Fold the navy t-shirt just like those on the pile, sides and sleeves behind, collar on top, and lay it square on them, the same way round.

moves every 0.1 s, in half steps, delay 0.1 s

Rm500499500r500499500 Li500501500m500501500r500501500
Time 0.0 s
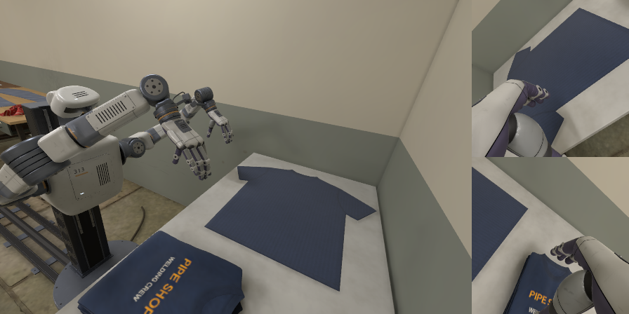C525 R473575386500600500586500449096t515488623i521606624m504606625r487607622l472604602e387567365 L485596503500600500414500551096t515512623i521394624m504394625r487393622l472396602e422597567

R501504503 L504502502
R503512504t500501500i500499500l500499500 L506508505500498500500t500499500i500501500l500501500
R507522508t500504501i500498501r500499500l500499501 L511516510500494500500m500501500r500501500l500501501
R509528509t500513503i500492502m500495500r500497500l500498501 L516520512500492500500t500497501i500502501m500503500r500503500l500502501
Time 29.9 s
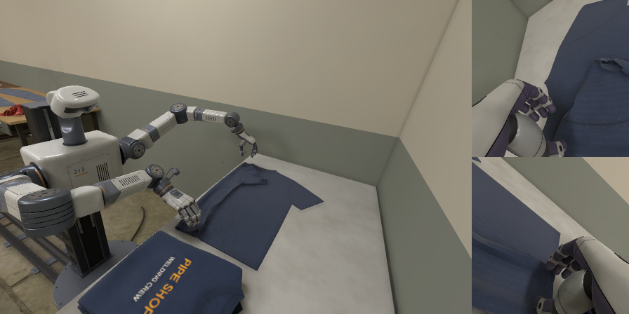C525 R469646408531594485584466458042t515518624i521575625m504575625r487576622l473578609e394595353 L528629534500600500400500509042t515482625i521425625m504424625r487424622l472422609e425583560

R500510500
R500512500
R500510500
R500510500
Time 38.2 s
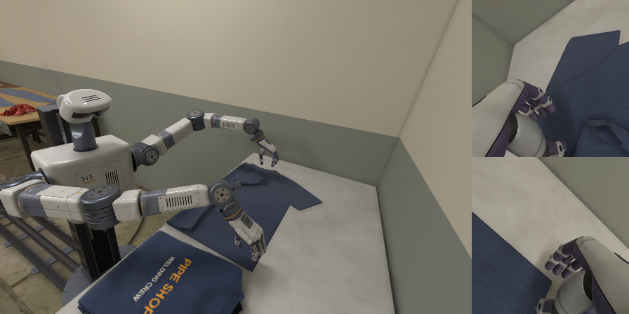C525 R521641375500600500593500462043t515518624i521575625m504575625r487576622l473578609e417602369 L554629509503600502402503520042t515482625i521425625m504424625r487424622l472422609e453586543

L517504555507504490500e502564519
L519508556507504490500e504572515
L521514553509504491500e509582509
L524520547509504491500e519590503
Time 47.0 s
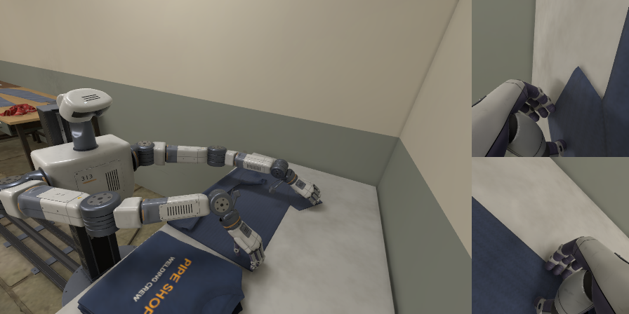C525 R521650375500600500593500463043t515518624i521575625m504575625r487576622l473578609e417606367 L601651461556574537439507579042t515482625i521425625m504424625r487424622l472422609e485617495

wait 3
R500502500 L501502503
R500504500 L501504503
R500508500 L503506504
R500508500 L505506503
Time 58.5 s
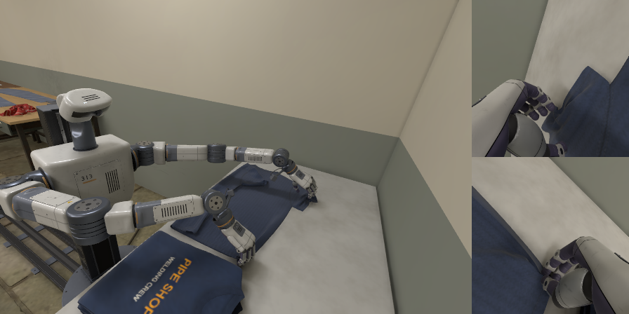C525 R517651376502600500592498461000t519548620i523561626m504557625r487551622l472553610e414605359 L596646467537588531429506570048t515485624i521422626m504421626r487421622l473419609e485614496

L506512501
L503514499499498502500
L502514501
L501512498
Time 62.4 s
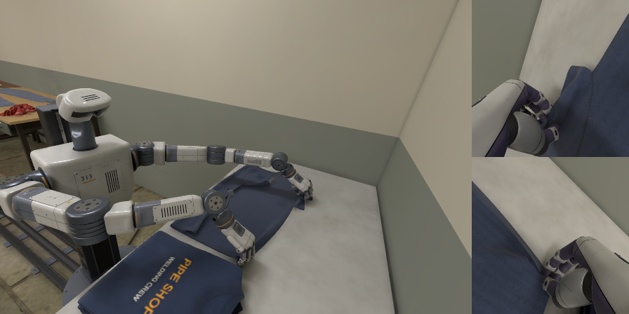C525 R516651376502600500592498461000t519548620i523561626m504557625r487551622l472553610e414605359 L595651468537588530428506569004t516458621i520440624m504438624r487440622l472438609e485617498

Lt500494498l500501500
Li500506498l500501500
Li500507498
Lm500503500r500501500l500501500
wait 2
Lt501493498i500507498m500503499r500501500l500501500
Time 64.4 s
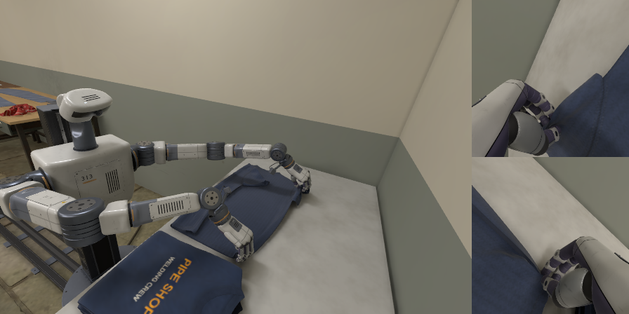C525 R516648377509600496591490461000t519548620i523561626m504556625r487551622l472553610e412603355 L592640471533591525424510564004t516461623i521442625m504441624r487445622l472444609e484613503

R488488505497502492500 L473458518490492502500
R488488507497502492500 L467458522488492501500
R487488509495502491500e492498485 L463460522488492501500
R484488510495502491500e493504483 L458462526487492503500
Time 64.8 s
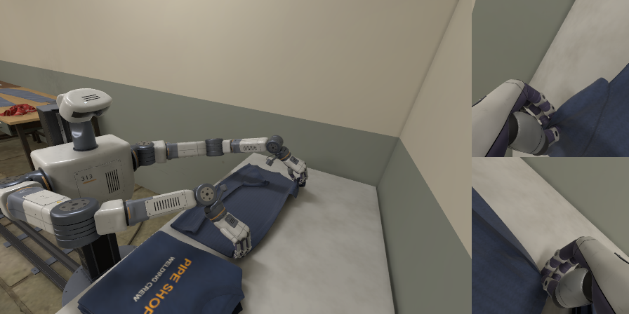C525 R514645378514599494590484460000t519548620i523561626m504556625r487551622l472553610e410601352 L586632474531593520420514559004t516461623i521442625m504441624r487445622l472444609e481612510

R482490509495502491500e493506483 L455464527487492503500
R481490511495502491500e494504486 L449468531489492504500
R481492511495502491500 L446472533490490502500
R480492513495500491500 L443478534488490501500t500497499
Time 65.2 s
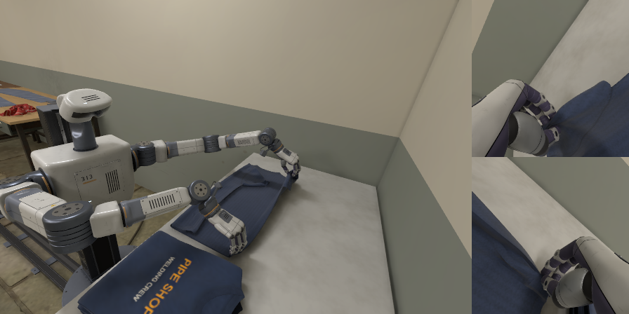C525 R511644380520598491589478459000t518548620i523561626m504556625r487551622l472553610e409601349 L579626479529595515417517554004t515461623i521442625m504441624r487445622l472444609e477611521

R479494512495502491500 L440484535487490503500
R479496512495502491500 L439490537487492503500
R479498512495502488500e495486493 L439494537488490501500
R480500513495502488500e491484491 L439502537489490499500
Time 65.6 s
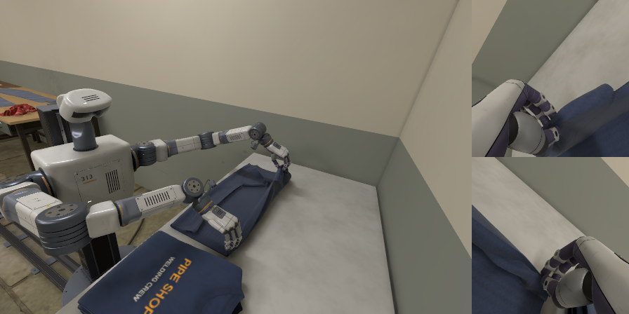C525 R507642382526596487586471459000t518548620i523561626m504556625r487551622l472553610e407600346 L566623487527596509414520546004t515461623i521442625m504441624r487445622l472444609e469612533

R480502513495502488500e495488496 L440508535490490497500t500496499
R481504511495502491500 L443514534490490497500t500498500
R482506509495502491500 L445520531492490498500
R485506508494502490500 L450524529492490498500
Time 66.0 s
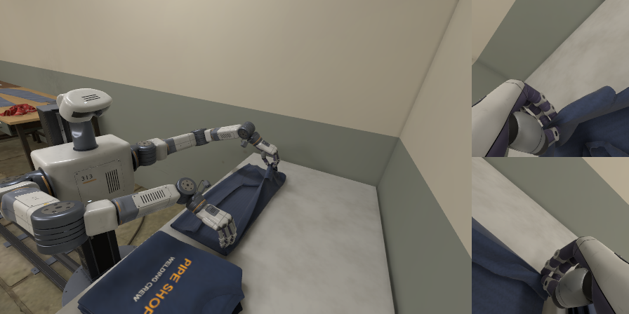C525 R504642384533593484584463459000t518548620i523561626m504556625r487551622l472553610e406598345 L556624493528596505411524539004t515461623i521442625m504441624r487445622l472444609e457612545

R487508509495502488500 L453526528492492498500t500497499
R488508507494502490500 L458530526492492498500r500501500
R488510507495502491500 L463532522492492498500e452500530
R490508506495502491500 L469534518492492498500e460504523
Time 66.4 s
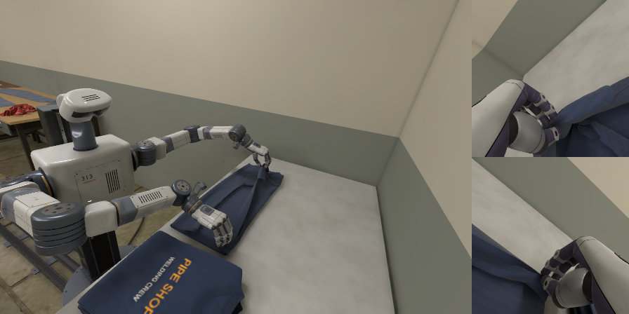C525 R501644386540589479580455460000t518548620i523561626m504556625r487551622l472553610e406599345 L546630498530595501409528532004t515461623i521442625m504441624r487446622l472444609e446610553

R491510505495502491500 L474532516492492498500
R493510505497502492500 L478534514492492498500
R494510504496502494500 L483532512494492499500
R495508502496500494500 L487530509494494499500
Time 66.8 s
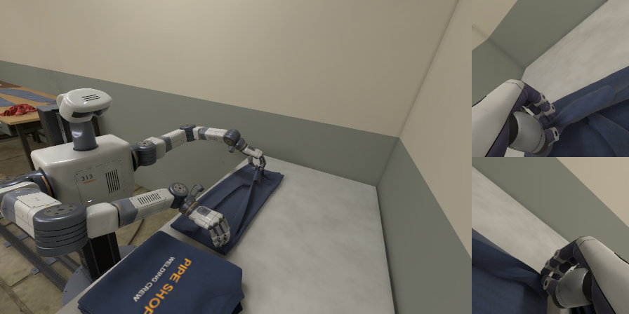C525 R500645387544587477577450460000t518548620i523561626m504556625r487551622l472553610e406600345 L541635501531595498408530526004t515461623i521442625m504441624r487446622l472444609e438611557

R496510503496500494500 L489528508496494500500
R497508501496502494500 L490526506496496500500
R497508501498502495500 L494524504496496498500
R498506499498502495500 L496520503496496498500
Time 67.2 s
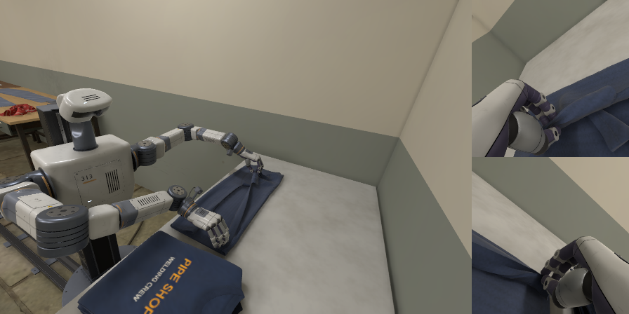C525 R499647387548584474574446461000t518548620i523561626m504556625r487551622l472553610e407601345 L539642503531595496407531521004t515461623i521442625m504441624r487446622l472444609e434610559

R500506500497500496500 L497518501496496498500
R500504500497500496500 L500512500
L500510500498498499500
L500506500
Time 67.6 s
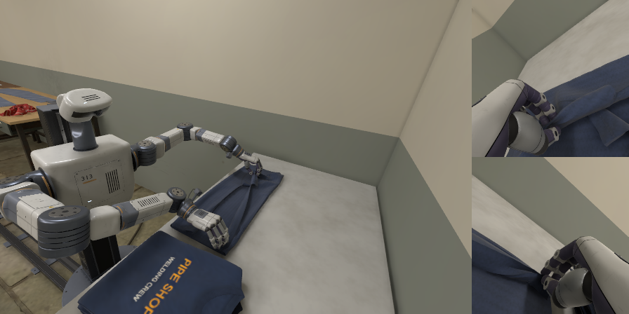C525 R499648387550582473573443461000t518548620i523561626m504556625r487551622l472553610e407602345 L538645503533594495407533518004t515461623i521442625m504441624r487446622l472444609e433610559

R500500500
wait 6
R503500499 L504500497
R505500498 L509500495
R506500496 L514500494
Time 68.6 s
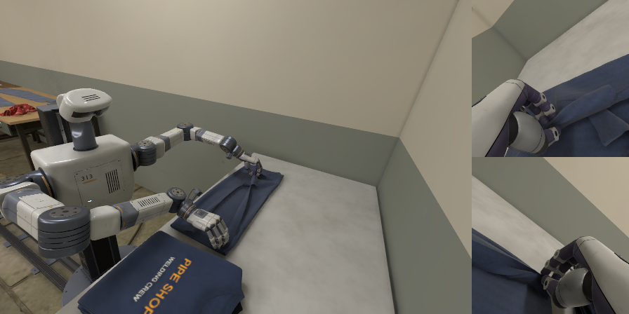C525 R499648387550582473573443461000t518548620i523561626m504556625r487551622l472553610e407602345 L539645502533594494407533518004t515461623i521442624m504441624r487446622l472444609e433610559

R506502496 L515502492
R506500496 L512502493
R504500497 L509504495499498502500t501497499
R498500499505500509500t501518491i497479492m501493497r500503500l500503500 L502504501499498506500t501500500i500501500m501500500r500498500l500498500
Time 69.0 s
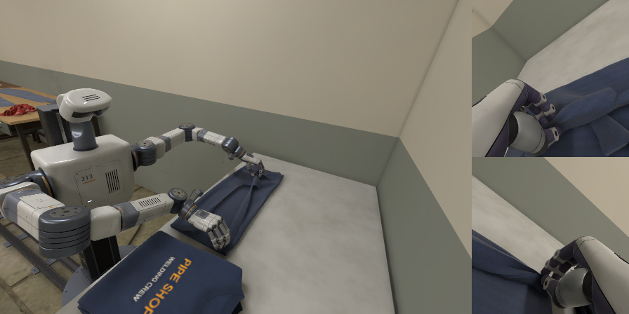C525 R500648386550582473573443461000t518548620i523561626m504556625r487551622l472553610e407602346 L541645501533594494407533518004t515461623i521442624m504441624r487446622l472444609e436610558

R494502499511500519500t498499500i498492497m500500499r500508500l499508500 L496502505500498513500t500506501i500496501m500496501r500492500l500493500
R494500499514500525500t497482504i498503499m500508500r500510500l500513500 L493500505502498519500t500510502i500493501m500494501r500489500l500491500
R496498500515500528500t497482504i499501499m500506500r500509500l500507500 L495500502503500521500t500510501i500493500m500494500r500491499l499491500
R498496499515500529500t497475503i499510499m500512500r500509500l501509500 L496500500505500522500t500509500i500492500m500493500r500491500l500491500
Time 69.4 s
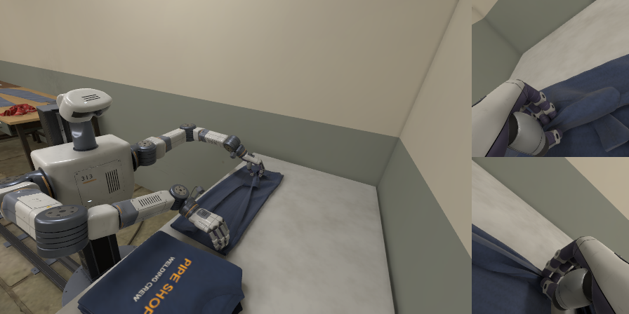C525 R499648387540589479579455458005t516540622i521560625m504560625r487559622l472562610e407601345 L540646502524597495404524516015t515467624i521438625m504437625r487438622l472437609e438610557

R497496501515500529500t499489501i500506500m500505500 L496498498505500522500t500505500i500496500m500496500r500495500l501495500
R497496501515500528500t500491500i500509500m500508500r500509500l501509500 L496496500505500522500t500506500i500494500m500494500r500493500l501493500
R496496503515500528500r500507500l500507500 L496496500503500521500t500505500i500495500m500495500r500495500l501495500
R499494502515500528500t500495500i500506500m500506500r500508500l500508500 L497496501503500521500t500507500i500494500m500494500r500494500l500493500
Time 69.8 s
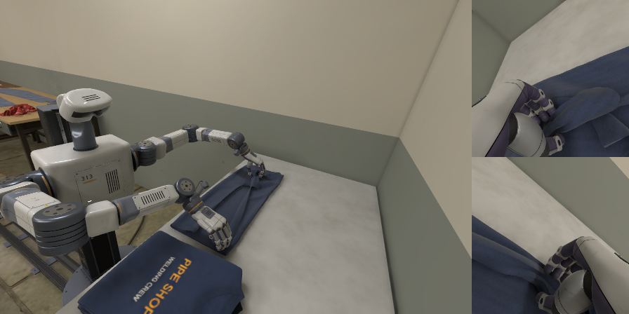C525 R498648387522597488585475454031t515524624i521569625m504569625r487569622l473571610e406599345 L539646502509600498402509517029t515475624i521431625m504431625r487430622l472428609e443611555

R499492502515500529500t500495500i500505500m500505500r500506500l500506500 L497496501503500521500i500495500m500495500r500495500
R500492500515500529500i500505500m500505500r500505500l500505500 L498496499505500522500t500505500i500496500m500496500r500495500l500496500
R500492500515500528500t500497500i500503500 L500496500505500522500r500497500
R501494498515500528500 L503496499505500522500
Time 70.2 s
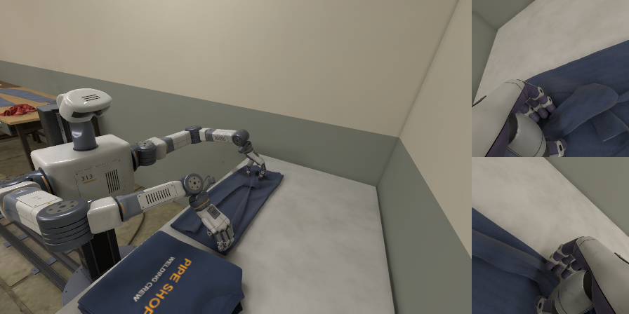C525 R497647388503600498588497453042t515518624i521576625m504576625r487576622l472578610e408599347 L538645502495600501402495517042t515481624i521425625m504425625r487424622l472422609e448611552

R504494497514500527500 L503496499503500521500l500499500
R504496500509500518500 L503498499502500514500
hold
hold
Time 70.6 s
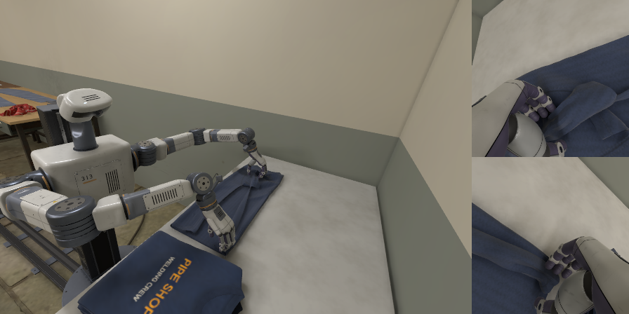C525 R497646388488599507587514453044t515517624i521576625m504577625r487577622l472579610e410599351 L538645502483598503403482517043t515483624i521424625m504424625r487423622l472421609e454612548

hold
hold
R503500499503500504500 L502500501500504504500
R503502499505500509500 L501502503502508510500
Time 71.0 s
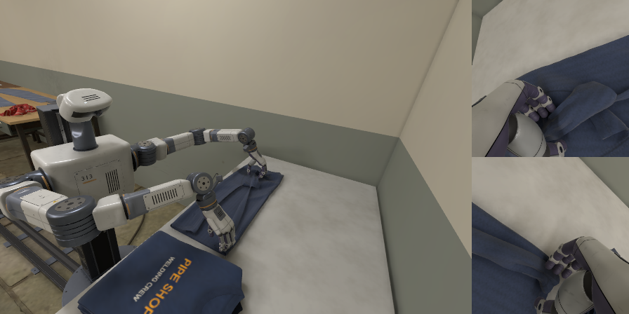C525 R497646388488599507587514453044t515517624i521576625m504577625r487577622l472579610e410599352 L538644502483598503403483517044t515483624i521424625m504424625r487423622l472421609e454612547

R505502498505500512500 L501502503503510513500
R504502500505500512500 L500504504503510513500
R502502501505500509500 L498502504502508510500
R498502504504500506500 L494502504502506505500
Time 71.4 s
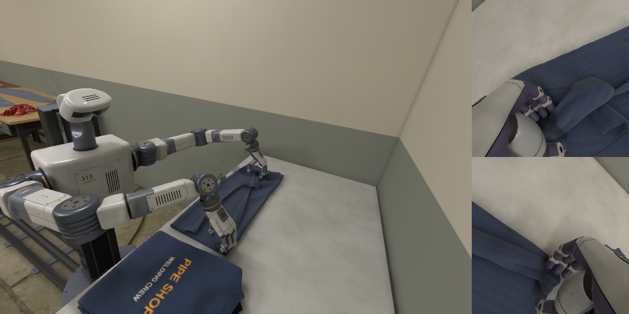C525 R497646388481598510586522454044t515517624i521576625m504577625r487577622l472579610e411600354 L538645503475597505406475523044t515483624i521424625m504424625r487423622l472421609e457612545

R494502504 L487502503501502503500
R489500508 L482502505
R485502513 L479502506
R483502512 L478502505
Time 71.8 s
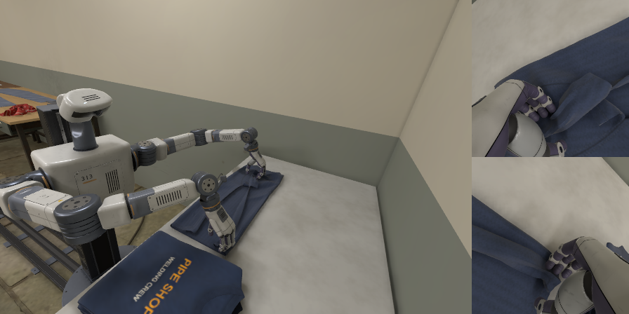C525 R496646389479597511586524454044t515517624i521576625m504577625r487577622l472579610e412600355 L535645504474596506407473524044t515483624i521424625m504424625r487423622l472421609e456612546

R483502512 L479502503
R484500510 L479502506
R485500513 L480502504
R483502512 L479502506
